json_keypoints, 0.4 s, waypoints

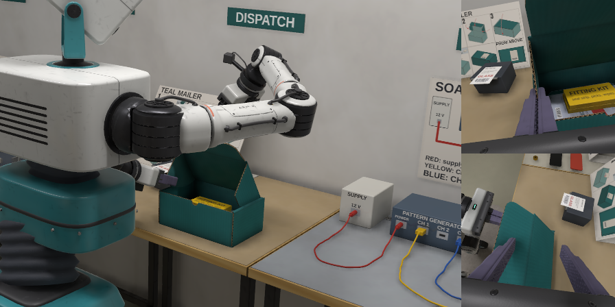R 554 4 1066, 0 58 -81, 100 0 0, 85. L 507 109 919, 92 -1 -38, -1 -100 -1, 2. Base. Camera -791 -974 1495, 79 54 -28, 58 -82 5
{"right": {"points": [554.7, -65.3, 1164.1, 502.1, 4.2, 1066.5, 606.8, 4.6, 1066.4]}, "left": {"points": [395.8, 110.2, 965.1, 506.7, 98.2, 919.3, 507.0, 120.5, 919.6]}, "base": [0.0, 0.0, 0.000]}

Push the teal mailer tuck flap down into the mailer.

{"right": {"points": [539.1, -65.9, 1103.8, 489.8, 2.5, 1005.4, 587.6, 3.7, 1005.8]}, "left": {"points": [396.4, 110.5, 966.2, 506.6, 97.6, 919.0, 507.0, 120.6, 919.3]}, "base": [-0.1, 0.0, 0.000]}
